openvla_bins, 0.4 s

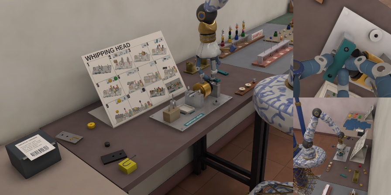R 250 -82 1204, 14 88 45, -73 40 -56, 16, tips 0 -24 147, 11 7 145, -9 7 146. Base. Camera 581, -9 -89 -45

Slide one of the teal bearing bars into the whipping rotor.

128 135 131 128 129 127 3 128 128 128 128 128 128 128 128 128 128 128 128
